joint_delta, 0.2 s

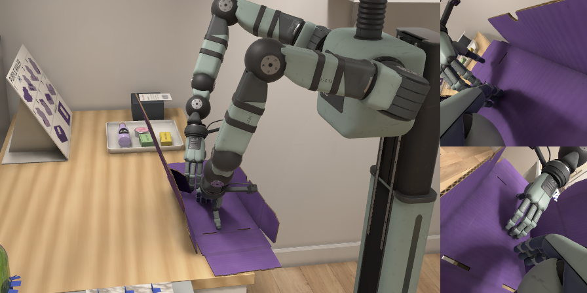R joints 114 29 18 108 -9 -7 -91, 438 -130 828, 0 0 -100, 28 96 0, 81, tips 13 -11 103, 18 90 104, 3 89 105, -10 89 102. L joints 109 -8 0 96 -39 -4 -76, 428 30 799, 0 0 -100, -1 100 0, 81, tips 12 31 89, 18 -110 90, 4 -111 91, -11 -111 88. Torso joints 742. Base. Camera 701 1270 1530, -21 -90 -39, -98 21 3

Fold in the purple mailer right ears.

R499500500496500495500500t500500500i501501500m500500500r500502499 L497480500491530494524500t501500500i500500500m498511507r500499500 B500500500
